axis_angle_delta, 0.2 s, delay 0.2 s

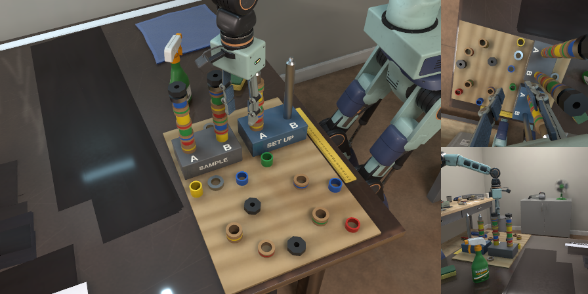R 597 218 240, 0 0 -100, 58 -81 0, 53. Camera 767 851 834, -12 -67 -74, -96 26 -8

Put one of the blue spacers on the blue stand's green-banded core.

position: 1.0 1.8 -10.0; rotation: 0.81 -0.59 -0.01 0.5
